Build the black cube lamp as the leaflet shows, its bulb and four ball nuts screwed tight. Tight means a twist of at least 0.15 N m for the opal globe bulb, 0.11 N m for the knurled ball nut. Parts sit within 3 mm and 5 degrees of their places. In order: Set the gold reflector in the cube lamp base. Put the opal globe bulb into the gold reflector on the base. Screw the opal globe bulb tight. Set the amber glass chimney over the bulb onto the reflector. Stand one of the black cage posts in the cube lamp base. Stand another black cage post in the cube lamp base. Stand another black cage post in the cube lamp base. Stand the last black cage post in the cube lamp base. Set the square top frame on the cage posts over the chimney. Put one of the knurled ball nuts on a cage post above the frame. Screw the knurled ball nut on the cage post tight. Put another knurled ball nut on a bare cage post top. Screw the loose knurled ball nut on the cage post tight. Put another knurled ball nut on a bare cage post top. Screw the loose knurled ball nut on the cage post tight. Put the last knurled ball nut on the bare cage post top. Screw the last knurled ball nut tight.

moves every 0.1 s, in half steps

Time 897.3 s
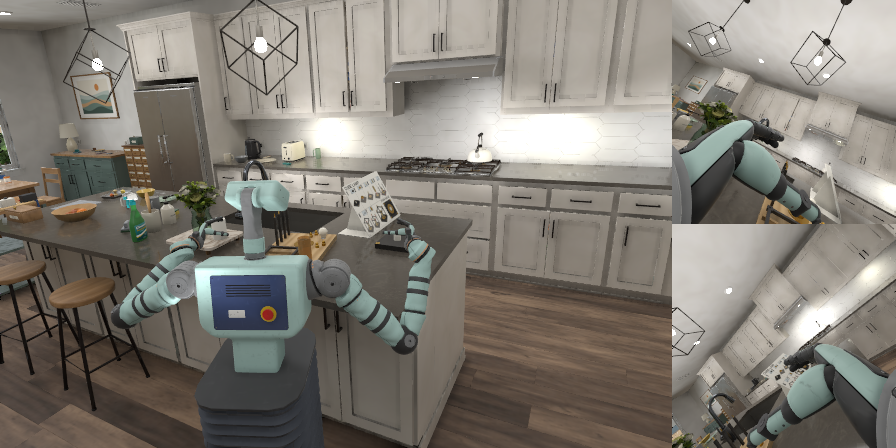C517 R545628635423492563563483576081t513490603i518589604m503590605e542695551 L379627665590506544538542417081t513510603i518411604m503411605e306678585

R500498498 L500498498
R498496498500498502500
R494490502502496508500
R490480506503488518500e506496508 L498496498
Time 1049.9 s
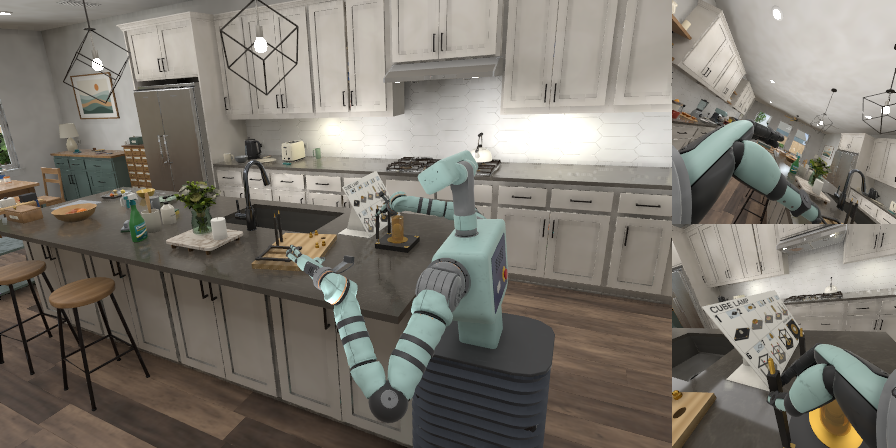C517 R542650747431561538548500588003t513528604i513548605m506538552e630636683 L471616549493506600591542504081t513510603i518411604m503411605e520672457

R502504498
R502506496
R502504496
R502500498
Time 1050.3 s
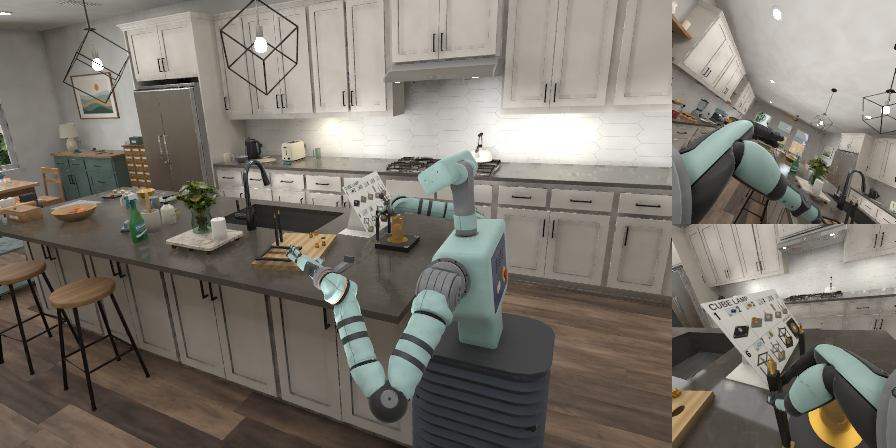C517 R542652746431561538548500588003t513528604i513548605m506538552e630636683 L471616549493506600591542504081t513510603i518411604m503411605e520672457

R500498498
hold
R502496498
hold
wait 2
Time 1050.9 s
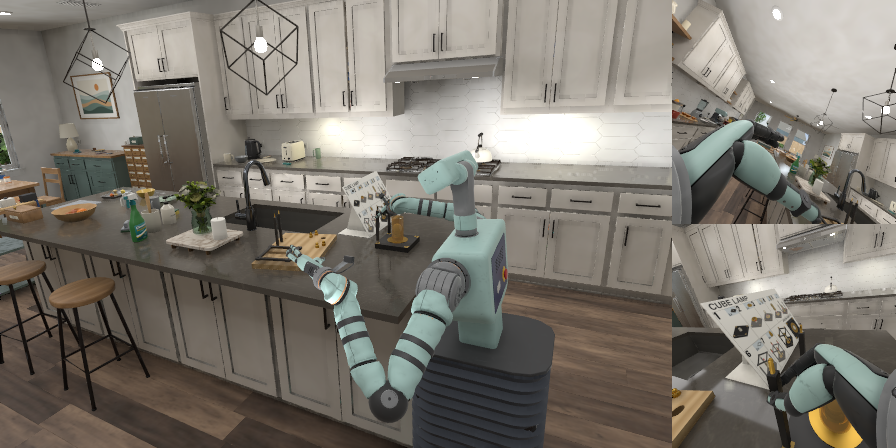C517 R542652747431561538548500588003t513528604i513548605m506538552e630637683 L471616549493506600591542504081t513510603i518411604m503411605e520672457

R500500494
R500504492
R502508494
R502510496
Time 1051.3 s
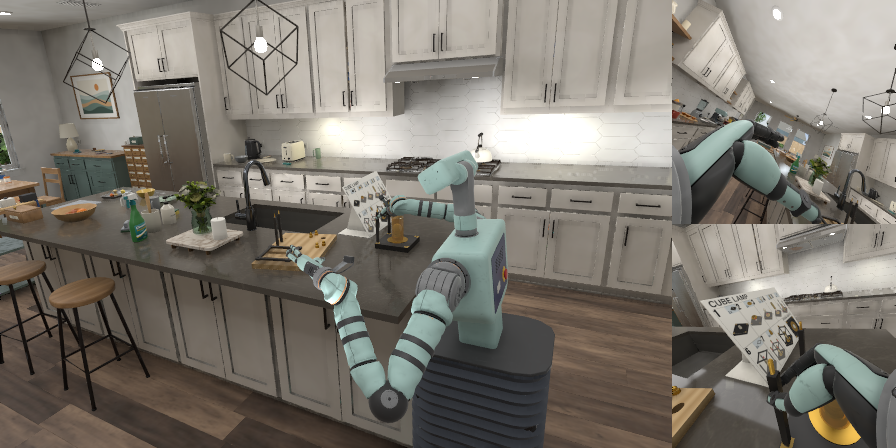C517 R542654746431561538548500588003t513528604i513548605m506538552e630637683 L471616549493506600591542504081t513510603i518411604m503411605e520672457

R502508496
R502504498t501507498i501494498
Rt500502499i500498499
Rt500499500i500501500
Rt500499500i500501500
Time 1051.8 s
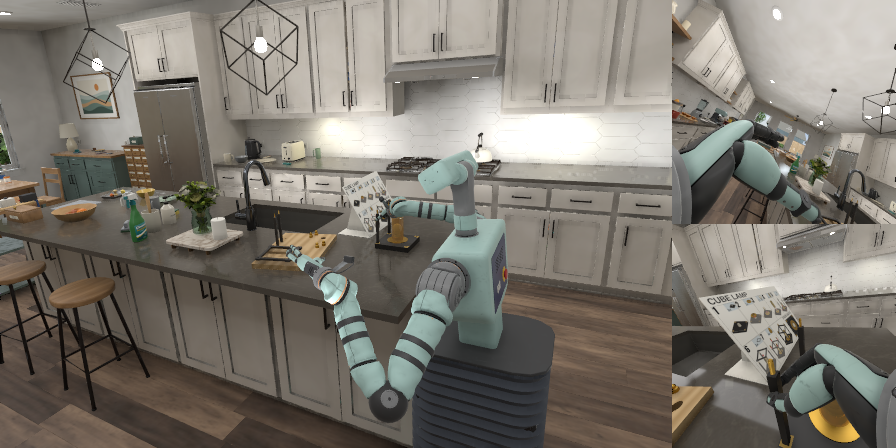C517 R542655746431561538548500588005t513526604i513549605m506538552e630638683 L471616549493506600591542504081t513510603i518411604m503411605e520672457

Rt500498500i500502500
Rt500498500i499502500
Rt500494500i499507500m500500501
Rt500494500i499508500m500497503
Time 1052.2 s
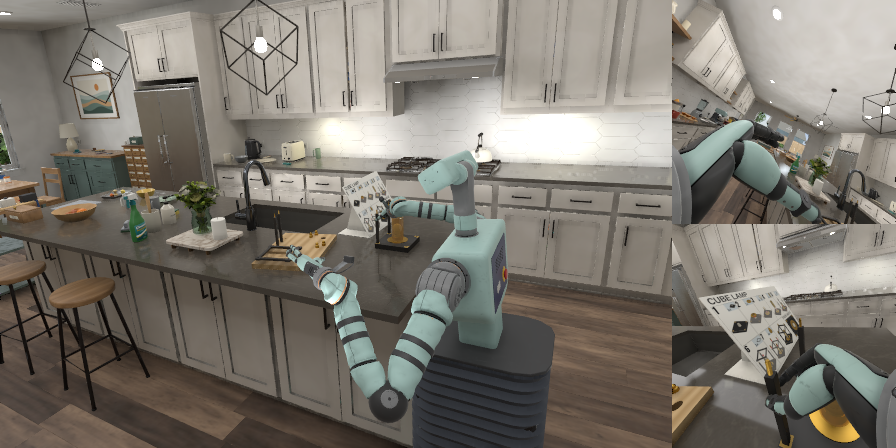C517 R542655746431561538548500588011t513523604i513553605m506538553e630638683 L471616549493506600591542504081t513510603i518411604m503411605e520672457

Rt500496500i500507500m500499505
Rm500499507
hold
Rm500500504
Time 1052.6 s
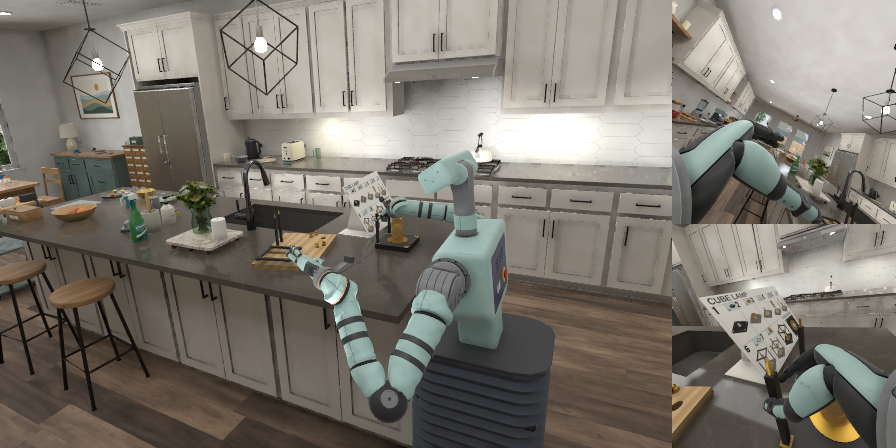C517 R542655746431561538548500588015t513520604i513559605m506536560e630638683 L471616549493506600591542504081t513510603i518411604m503411605e520672457

hold
Rm500500502
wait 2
R514484491
R527470483
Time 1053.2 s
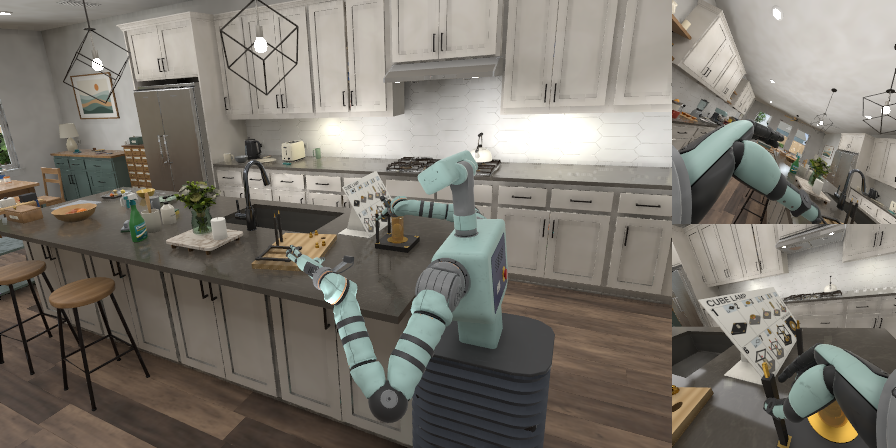C517 R544653745431561538548500588015t513520604i513559605m506536562e631637683 L471616549493506600591542504081t513510603i518411604m503411605e520673457

R529458483500494498500
R525448485500486498500
R514440491500478498500e532438491
R498434498500470498500
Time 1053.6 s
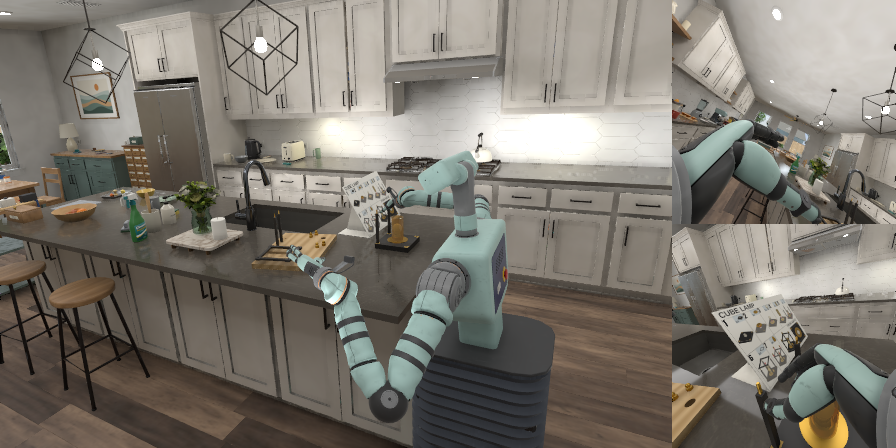C517 R547642742427562529537500593015t513520604i513559605m506536562e639626681 L472616549493506600591542504081t513510603i518411604m503411605e519673457

R474444503498466498500
R454458504498464498500
R442472505500466498500
R442478503500470498500
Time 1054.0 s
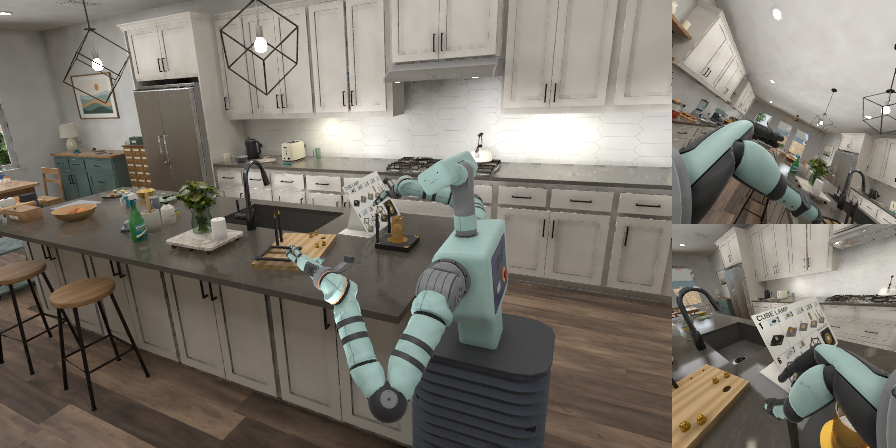C517 R537634743424564509512500599015t513520604i513559605m506536562e634625683 L471616549493506600591542504081t513510603i518411604m503411605e519673457

R450482502500474500500
R462486500502480500500
R478492497502490500500
hold
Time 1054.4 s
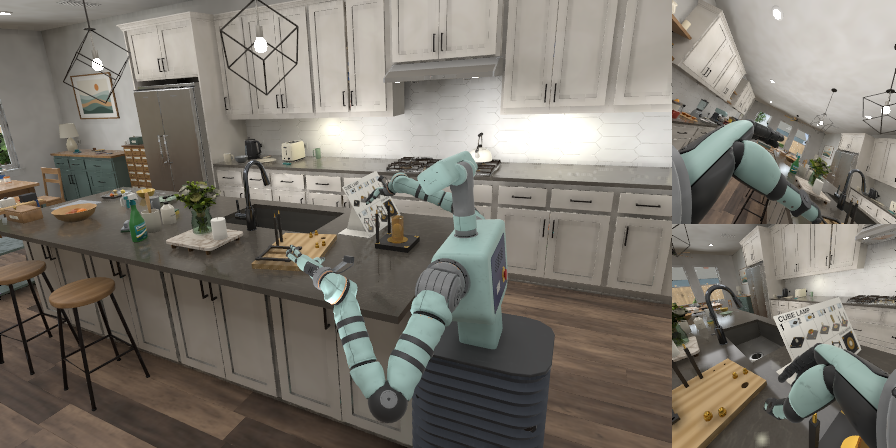C517 R529633743424565500500500600015t513520604i513559605m506536562e625629685 L471616549493506600591542504081t513510603i518411604m503411605e519673457

hold
hold
R502496498
hold
B500503499
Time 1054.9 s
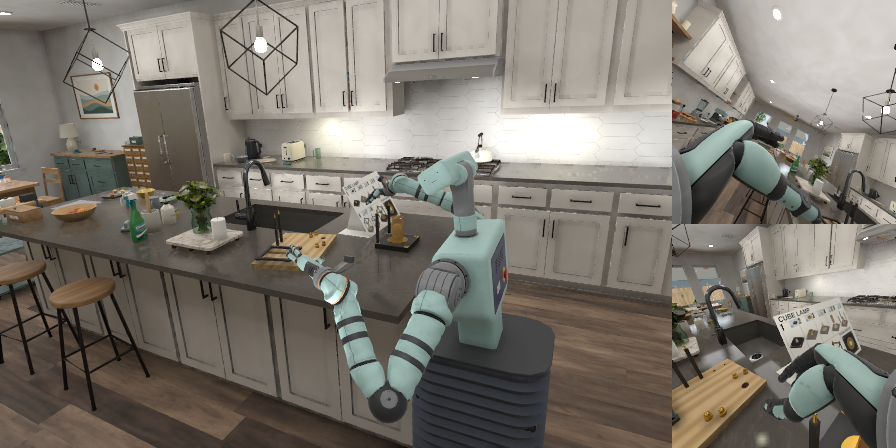C517 R530633743423564500500500600015t513520604i513559605m506536562e625629685 L471616549493506600591542504081t513510603i518411604m503411605e519673457

B500512497
B500525495
B499537492
B499547490
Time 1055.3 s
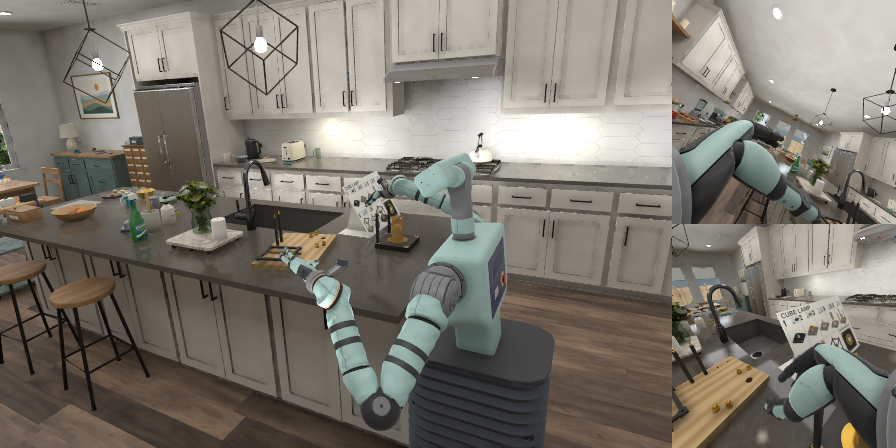C517 R528633734423564501502500600015t513520604i513559605m506536562e622629675 L466616541495506600591542502081t513510603i518411604m503411605e514672448

B499555489
B499560487
B500562486
B500561487
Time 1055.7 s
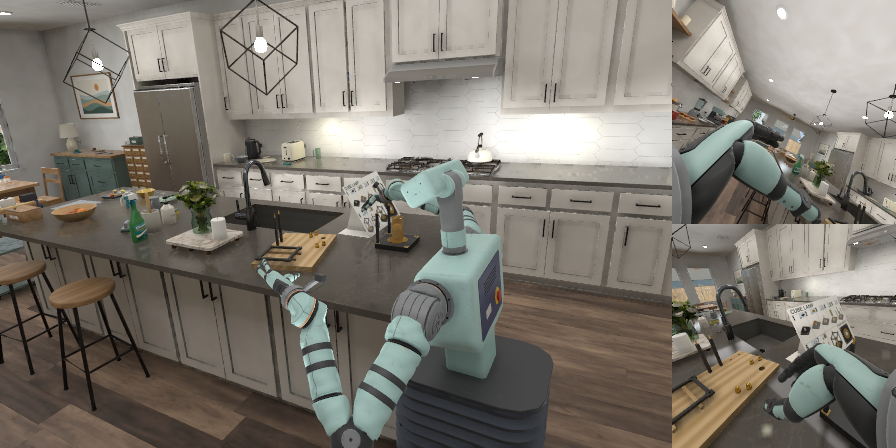C517 R522632712424564505506500600015t513520604i513559605m506536562e615629652 L453616522499506600591542498081t513510603i518411604m503411605e497673430

B499558488
B499551489
B499541491
B500529494
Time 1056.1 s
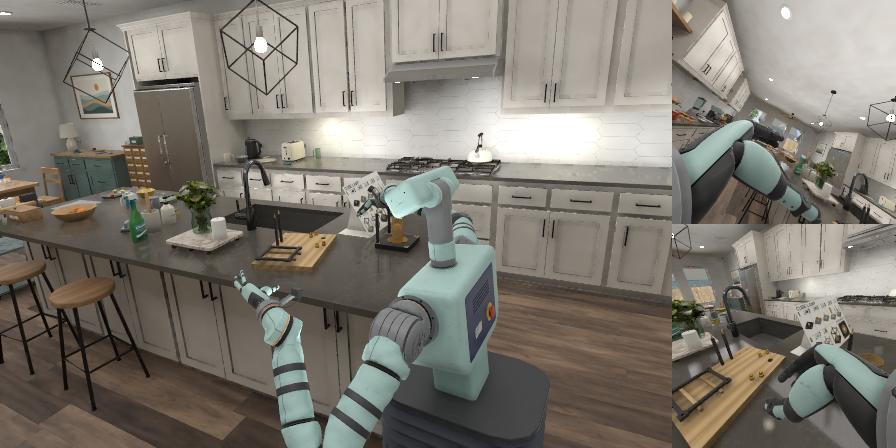C517 R517632695424565507509499600015t513520604i513559605m506536562e608629632 L442616507502505600591542496081t513510603i518411604m503411605e483673413

B500516497
B501506499
B506502499
B514502497
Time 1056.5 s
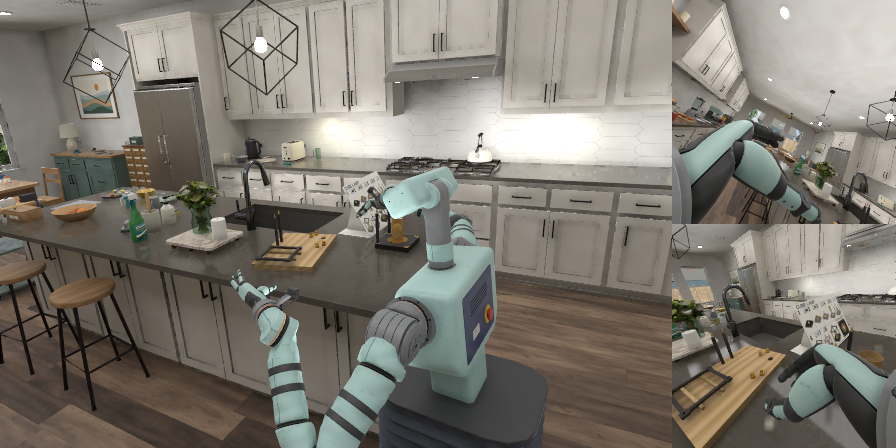C517 R517632696424564507509500600015t513520604i513559605m506536562e605629628 L441615508503506600590542495081t513510603i518411604m503411605e479673411

B521504496
B528507495
B536509493
B543510492
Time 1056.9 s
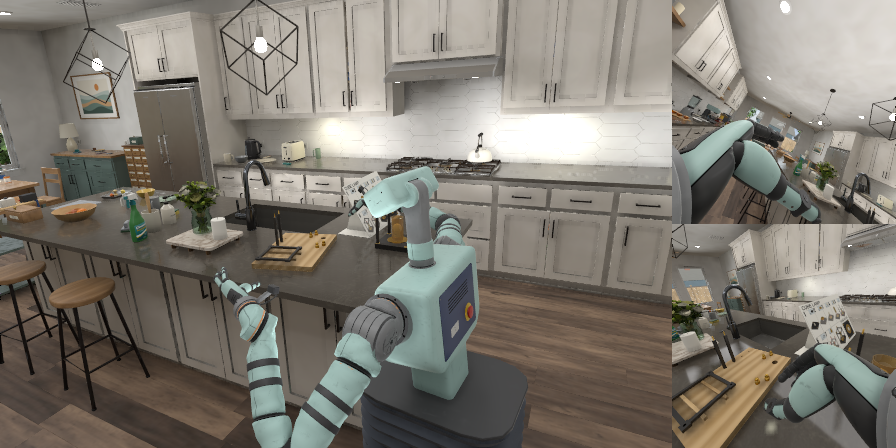C517 R506632701424564509511500599015t513520604i513559605m506536562e596629632 L427616515505506600591542494081t513510603i518411604m503411605e466673417

B548512491
B553513489
B558514488
B562515488
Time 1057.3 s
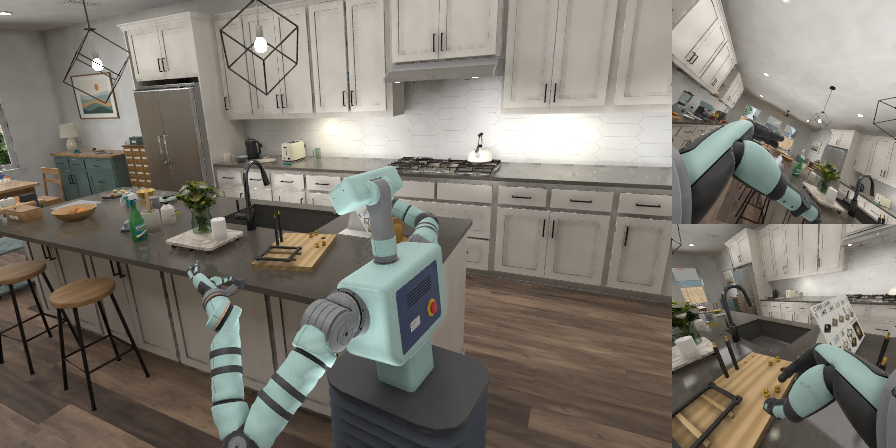C517 R490633712424564511514500599015t513520604i513559605m506536562e578629639 L404616528508506600590542490081t513510603i518411604m503411605e441673428

B565516488
B567516487
B568516487
B569516487
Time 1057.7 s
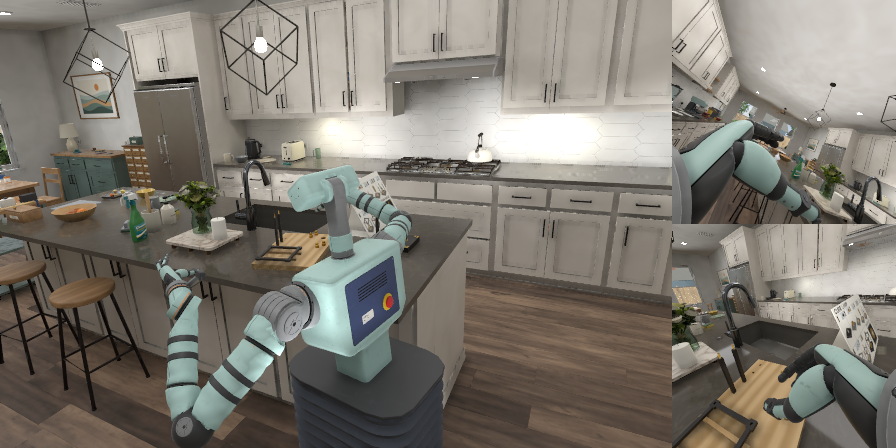C517 R469633725425564514518500598015t513520604i513559605m506536562e555629649 L377616546512506599590542487081t513510603i518411604m503411605e411673444

B569517487
B567516487
B565516487
B562515488
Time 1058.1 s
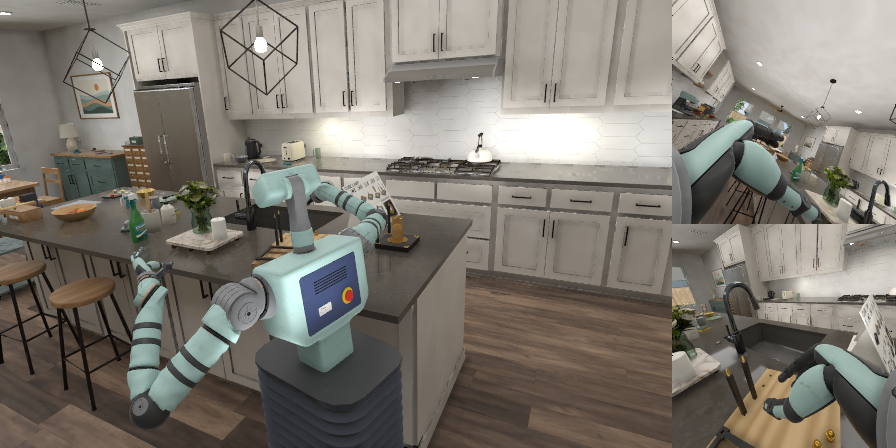C517 R450633740425564517522500598015t513520604i513559605m506536562e533629660 L350616564516506599589542483081t513510603i518411604m503411605e380673461

B558514489
B554513490
B548512490
B542510491
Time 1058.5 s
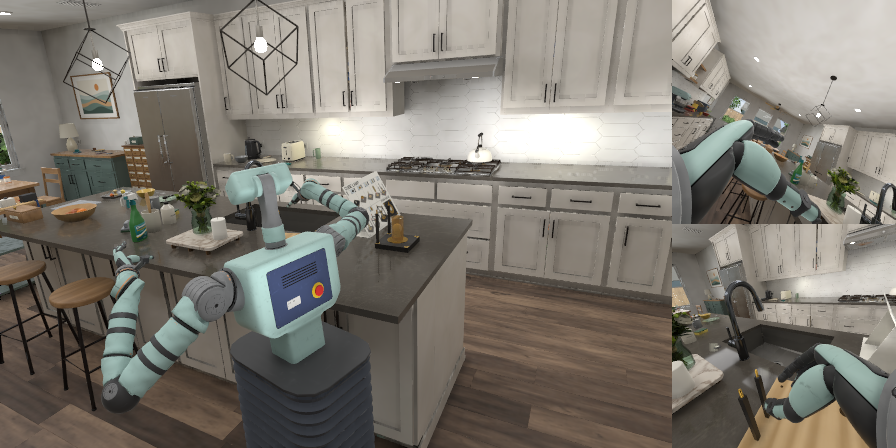C517 R436633751426565519525500597015t513520604i513559605m506536562e516629670 L330616579519506598589542480081t513510603i518411604m503411605e356673475

B537509493
B530507495
B522506496
B514504497
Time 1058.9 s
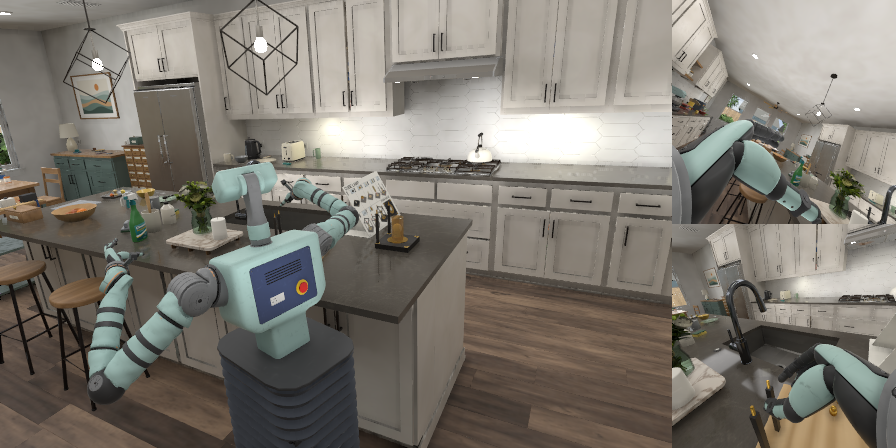C517 R428633758426565520527500596015t513520604i513559605m506536562e506629675 L320616587520506598588542479081t513510603i518411604m503411605e343673484

B507502498
hold
hold
hold
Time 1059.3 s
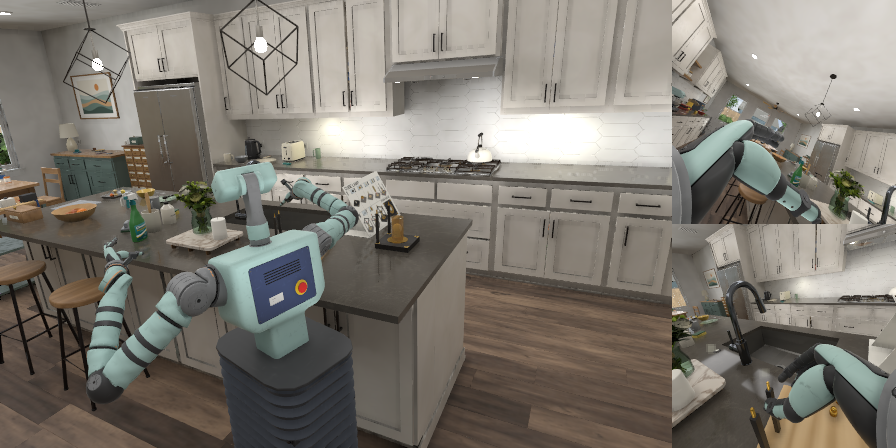C517 R429632758426564521527500596015t513520604i513559605m506536562e505629676 L320616587521506598588542479081t513510603i518411604m503411605e341673485

hold
hold
hold
hold
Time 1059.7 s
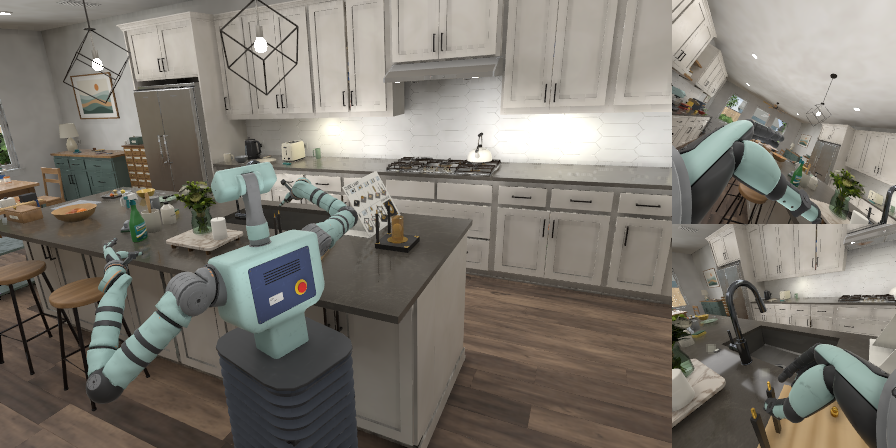C517 R428633758426564521527500596015t513520604i513559605m506536562e504629676 L320616587521506598588542479081t513510603i518411604m503411605e341673485

hold
hold
R500512506
R497528518500500502500
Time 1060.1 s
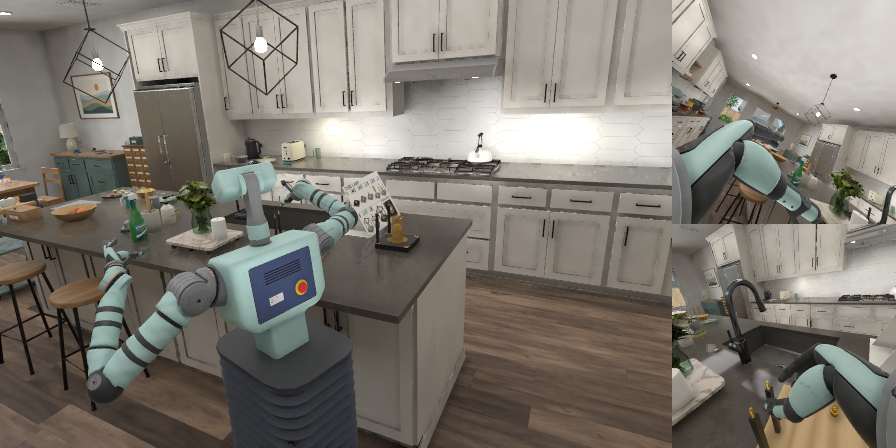C517 R428635759426564521527500596015t513520604i513559605m506536562e504630676 L320616587520506598588542479081t513510603i518411604m503411605e341673485

R497542528
R498550534502500502500
R498552534502500504500
R497548530502500504500
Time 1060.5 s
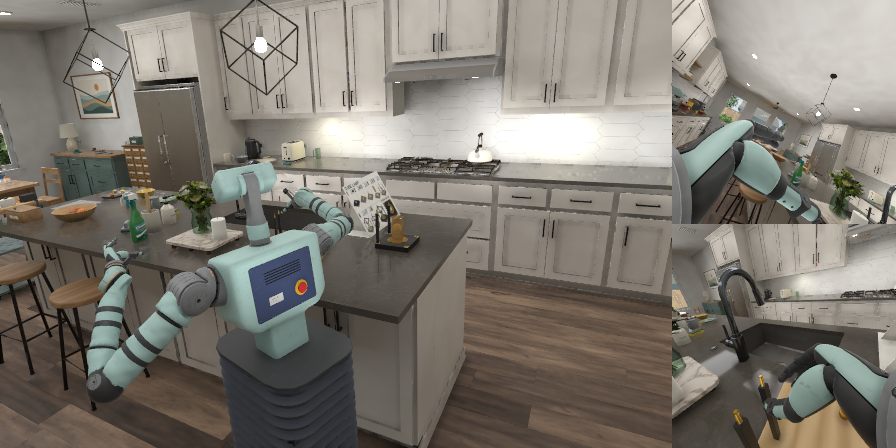C517 R427646767424562520526501596015t513520604i513559605m506536562e499636678 L320616587520506598588542479081t513510603i518411604m503411605e341673485

R497538522502500502500
R499524516
R500510506
hold
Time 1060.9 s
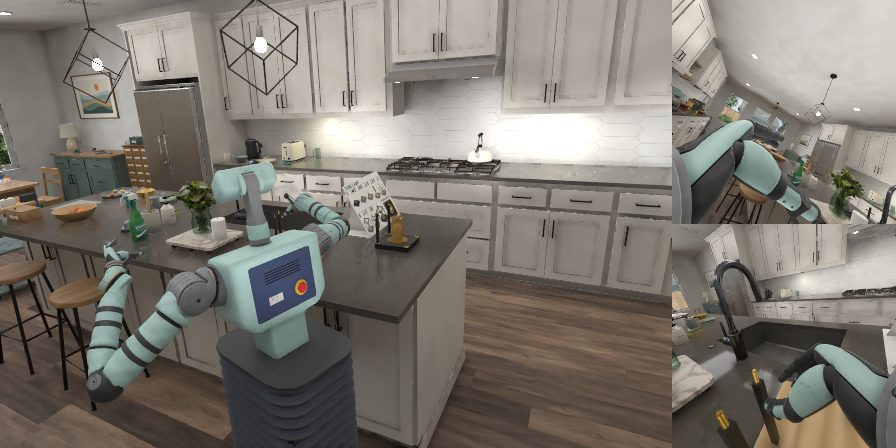C517 R427651770424562520526500597015t513520604i513559605m506536562e496640678 L320616587520506598588542479081t513510603i518411604m503411605e341673485

hold
R502496498
hold
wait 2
R486504501
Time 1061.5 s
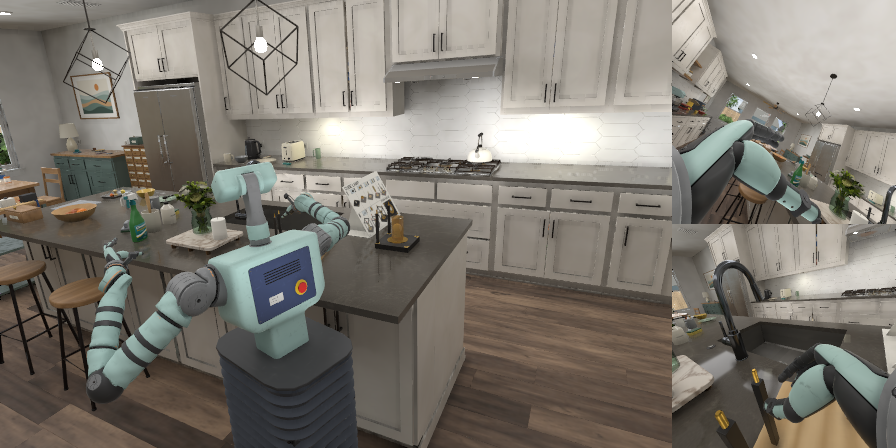C517 R427652770424562521526500596015t513520604i513559605m506536562e496640678 L320616587520506598588542479081t513510603i518411604m503411605e341673485

R474514505
R472518507
R476514505
R488506501
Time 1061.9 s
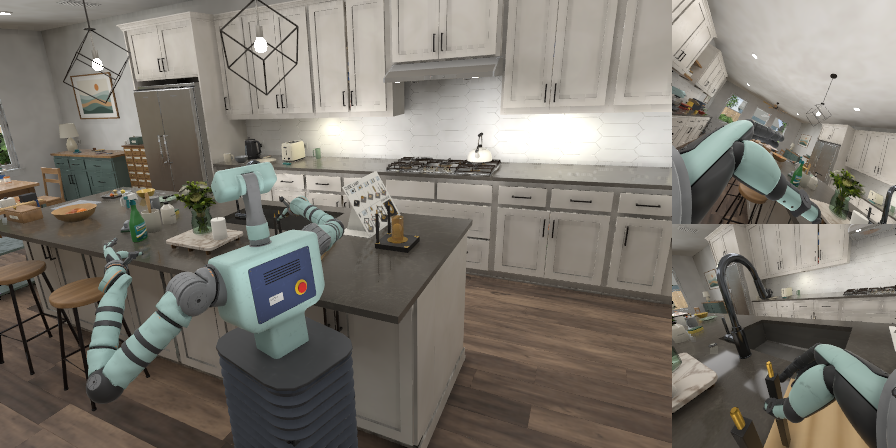C517 R421656772424562520526500597015t513520604i513559605m506536562e490642680 L320616587520506598588542479081t513510603i518411604m503411605e341673485

R498500498
hold
Rt500502500i500497500
Rt500504500i500495500
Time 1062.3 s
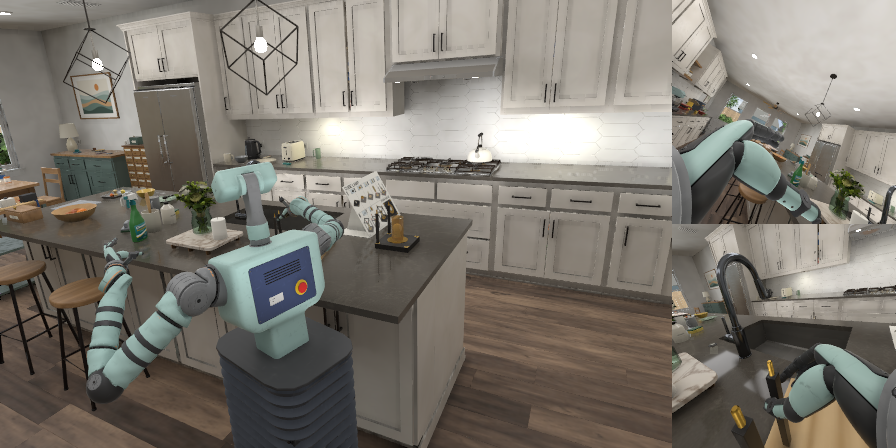C517 R421656772424562521526500596014t513521604i513558606m506536562e489643680 L320616587520506598588542479081t513510603i518411604m503411605e341673485

Rt500504500i500495500
Rt500504500i500494500
Rt500503500i500494500
Rt500503500i501494500
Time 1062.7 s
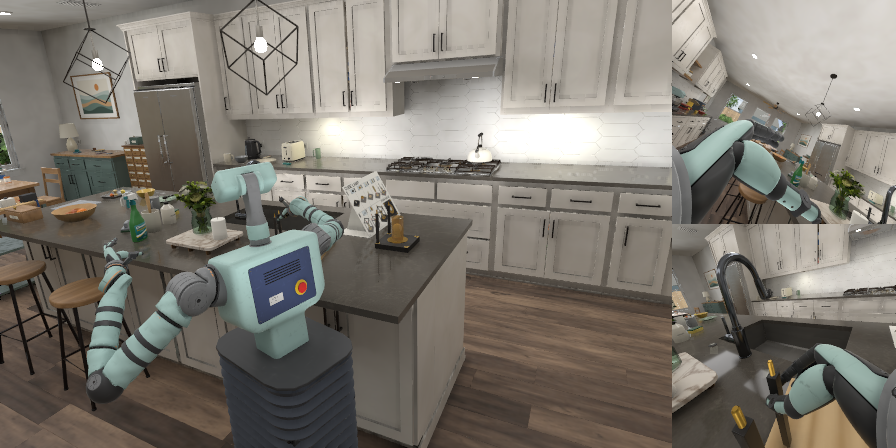C517 R421656772424562521526500596006t513525604i513551606m506536562e489643680 L320616587520506598588542479081t513510603i518411604m503411605e341673485

Rt500503500i501494500
Rt500504500i501494500
Rt500501500i500497499
Rt500505498i501494497m500500499
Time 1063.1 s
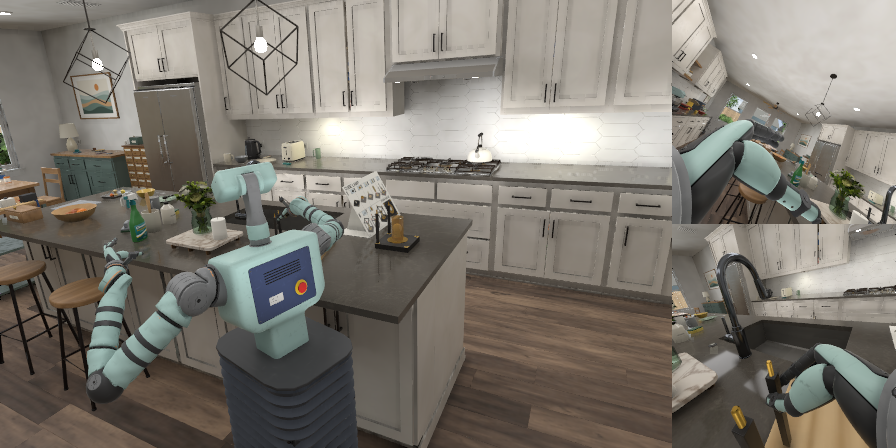C517 R421656772424562521526500596004t513526605i514547606m506536562e489643680 L320616587520506598588542479081t513510603i518411604m503411605e341673485

Rt501509497i502491496m500500497
Rt501510497
Ri501491497m500500497
Rm500500497
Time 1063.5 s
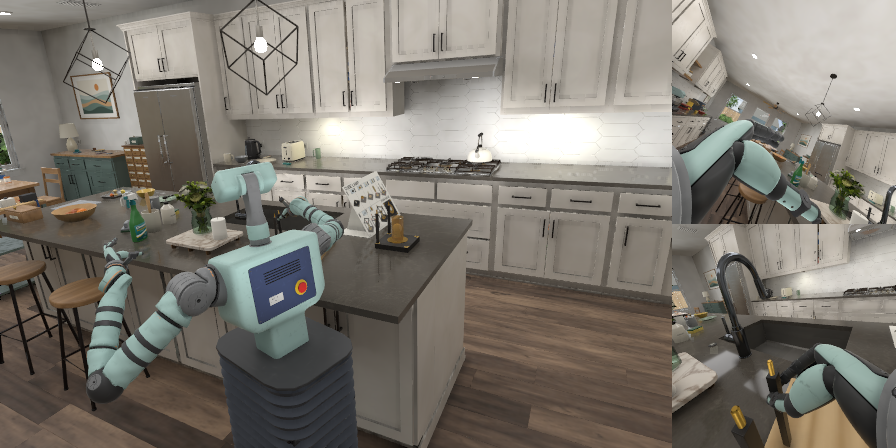C517 R421656772424562521526500596002t513527604i514547605m506536559e489643680 L320616587520506598588542479081t513510603i518411604m503411605e341673485

hold
Rm500500497
hold
R500494496
R500482496m500500498
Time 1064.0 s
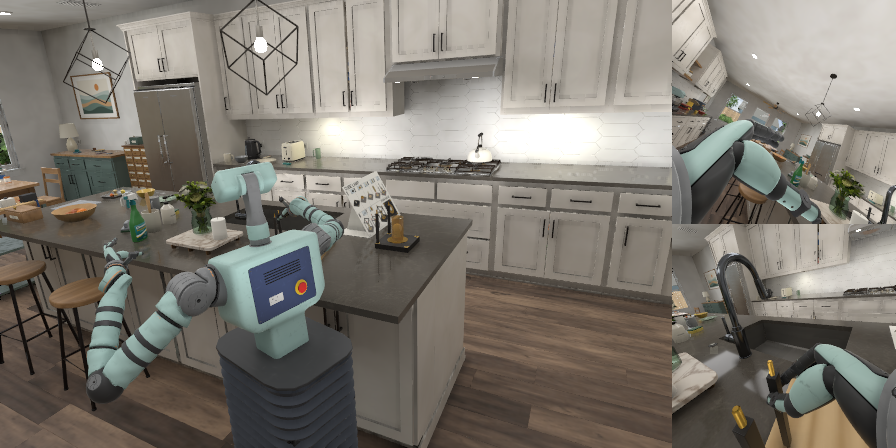C517 R421655772424562521526500596002t513527604i513547605m506536555e489643680 L320616587520506598588542479081t513510603i518411604m503411605e341673485

R502468498
R502458496
R504454492m500501499
R519458477
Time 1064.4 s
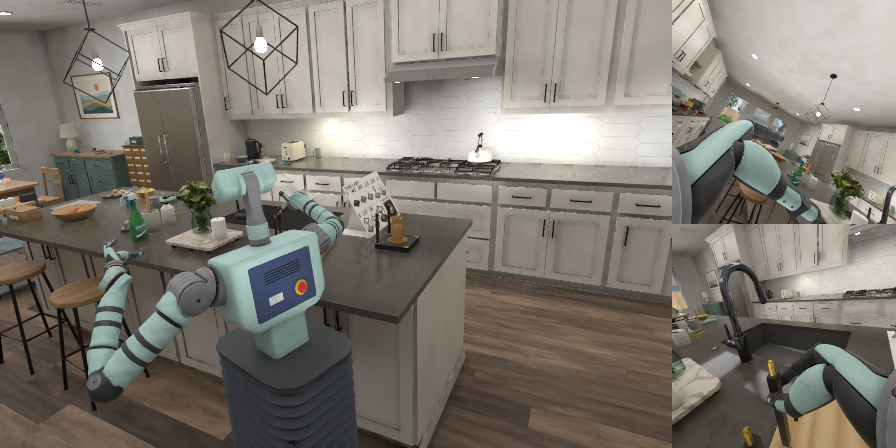C517 R421647771424562521526500596003t513527604i513547605m506537554e490640680 L320616587520506598588542479081t513510603i518411604m503411605e341673485

R534464455500504502500
R551472436500506502500
R561478425500506500500
R566480419500506500500
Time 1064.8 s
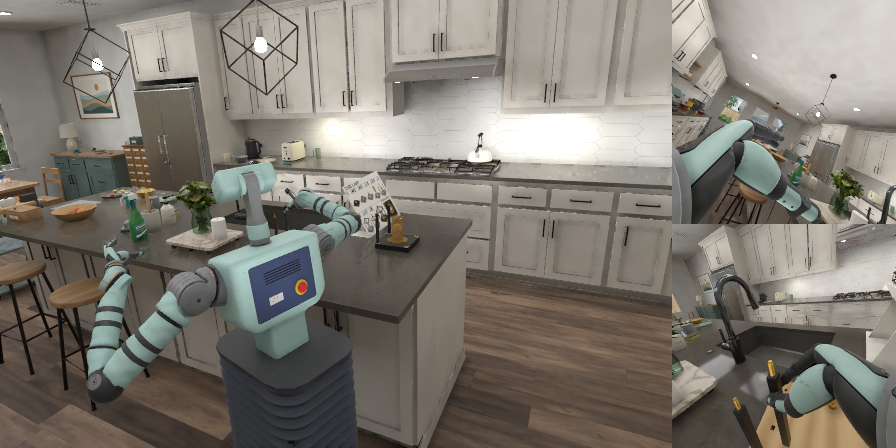C517 R433642758425561525531499595003t513527604i514547605m506537553e507634674 L320616587521506598588542479081t513510603i518411604m503411605e341673485

R566480419498506500500
R558482419
R550484420498502498500
R547484430498504498500
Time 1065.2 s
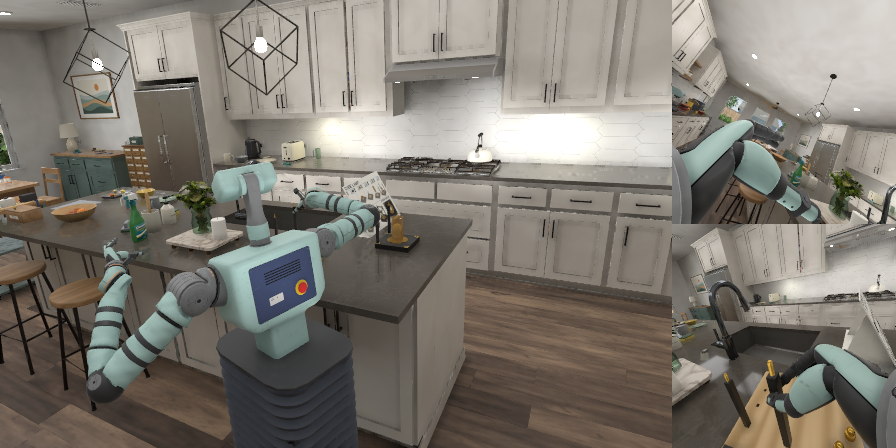C517 R446639741426561528535500594003t513527604i514547605m506537553e525625662 L320616587521506598588542479081t513510603i518411604m503411605e341673485

R547484442498504500500
R538488456500504500500
R528490467
R515494481
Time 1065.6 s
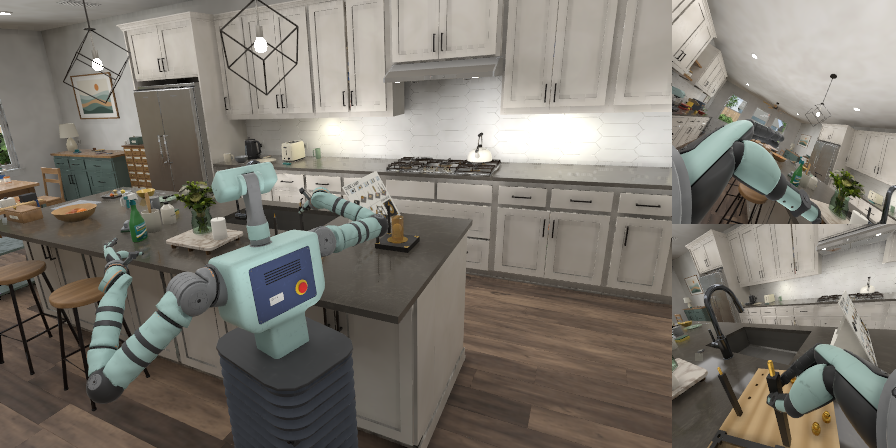C517 R453637733427561530537499593003t513527604i514547605m506537553e532633655 L320616587521506598588542479081t513510603i518411604m503411605e341673485

R506496492
hold
hold
hold
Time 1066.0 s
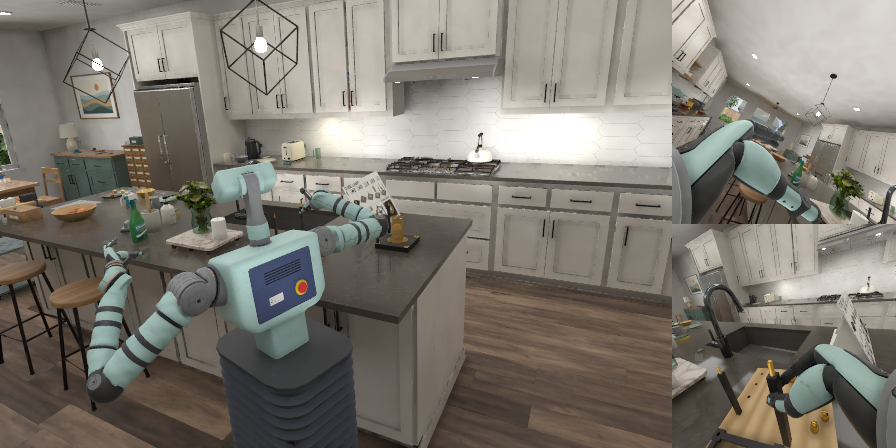C517 R453637733427562529537500593003t513527604i514547605m506537553e533633655 L320616587521506598588542479081t513510603i518411604m503411605e341673485

hold
B499500500
B494499502
B486497504
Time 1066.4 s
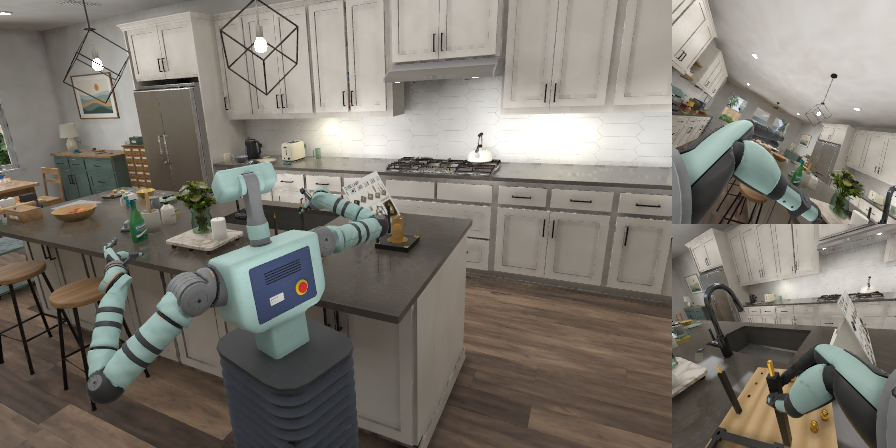C517 R453637732427562529537500593003t513527604i514547605m506537553e533633654 L320616586520506598589542479081t513510603i518411604m503411605e342673484

B479495506
B472494508
B464492510
B458491512
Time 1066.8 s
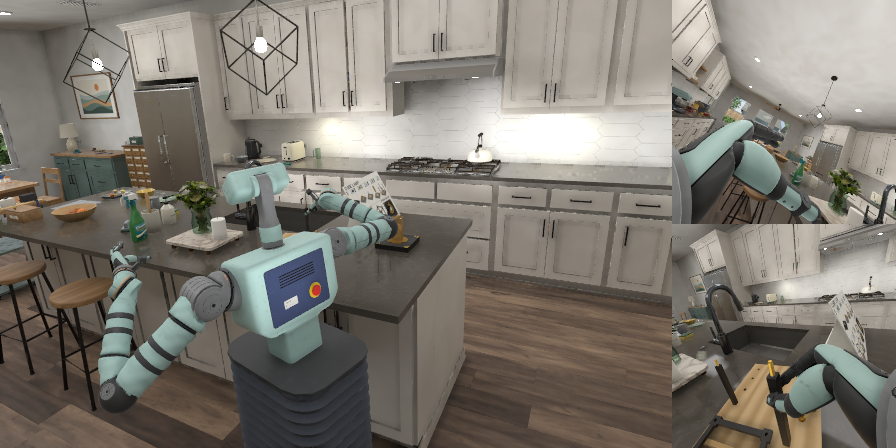C517 R461637725426562527534500594003t513527604i514547605m506537553e542634650 L332616575518506598589542482081t513510603i518411604m503411605e354673475

B452490514
B447488515
B443487516
R504496498 B439486518
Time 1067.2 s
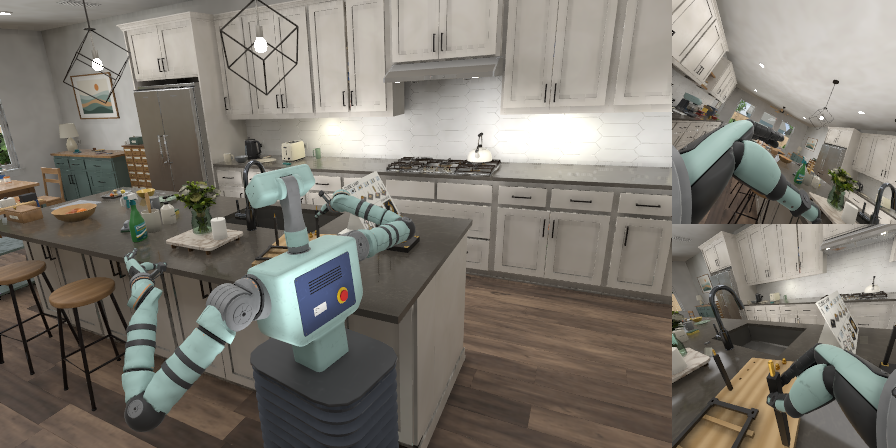C517 R474637713425562524530500595003t513527604i514547605m506537553e557633642 L352616557513506599590542486081t513510603i518411604m503411605e378673459

B435485519
B432485519
B431485519
B431484520
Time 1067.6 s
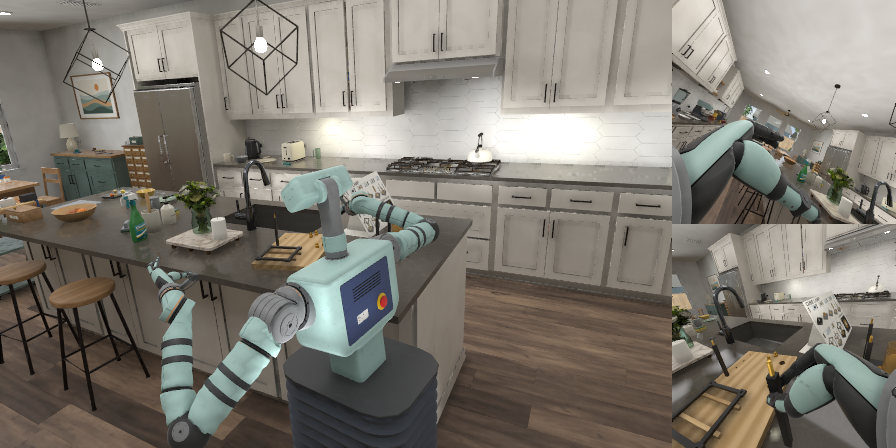C517 R491637699424561519524500597003t513527604i514547605m506537553e578633633 L379616536507506600590542491081t513510603i518411604m503411605e409673440

B432484520
B433485519
B434485519
B437486518
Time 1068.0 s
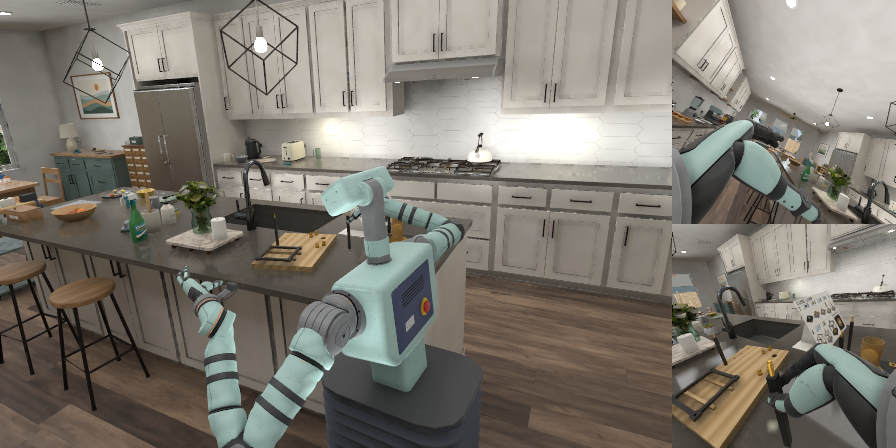C517 R508637686423562515518500598003t513527604i514547605m506537553e599633626 L406616517501506600591542497081t513510603i518411604m503411605e442673423

B440487517
B445488516
B450489514
B456490513
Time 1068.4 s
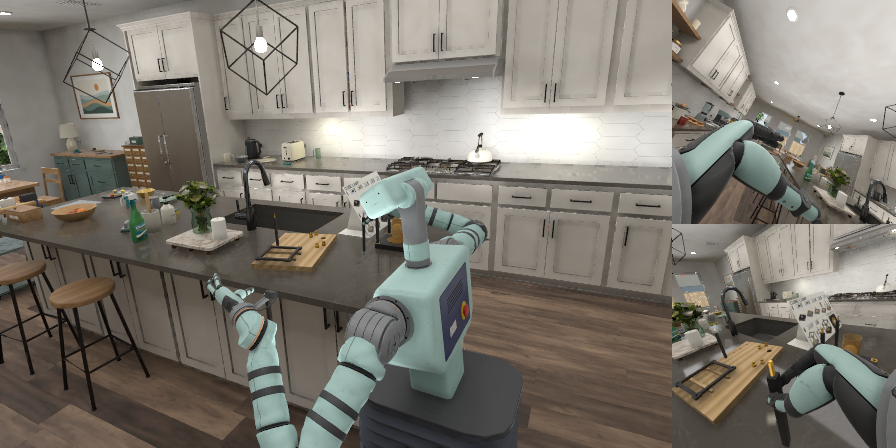C517 R523637676422561511514500599003t513527604i514547605m506537553e617633621 L429616503496506600591542501081t513510603i518411604m503411605e470673411

B462492511
B469493509
B476495507
B483496505
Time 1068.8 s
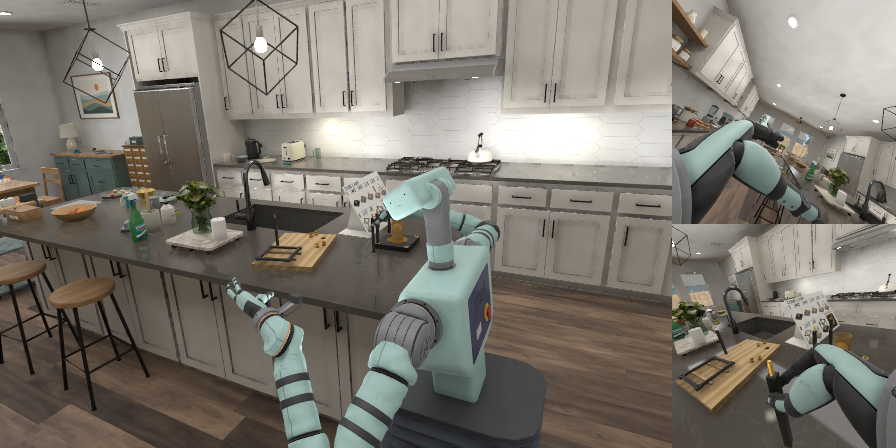C517 R531637672422561509511500599003t513527604i514547605m506537553e627633618 L441616496494506600591542503081t513510603i518411604m503411605e487673404

B491498502
B497497501
B500489500
B500477500
